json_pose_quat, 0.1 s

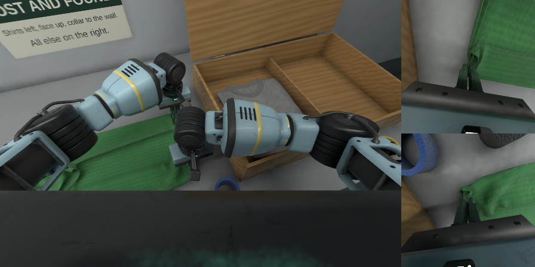R 373 26 32, 0 2 -100, -35 94 2, 6. L 579 95 27, -1 3 -100, -35 94 3, 6. Base. Head 0 57. Camera 138 0 579, 54 0 -84, 0 -100 0
{"right": {"position": [0.373, 0.026, 0.032], "rotation": [0.002, -0.176, 0.984, 0.009], "gripper": 0.006}, "left": {"position": [0.579, 0.095, 0.027], "rotation": [0.001, 0.177, -0.984, -0.013], "gripper": 0.006}, "base": [0.000, 0.000, 0.000], "head": [-0.001, 0.999]}

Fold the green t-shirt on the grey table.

{"right": {"position": [0.368, 0.034, 0.058], "rotation": [-0.002, -0.176, 0.984, 0.002], "gripper": 0.003}, "left": {"position": [0.576, 0.105, 0.053], "rotation": [0.000, 0.176, -0.984, -0.005], "gripper": 0.007}}
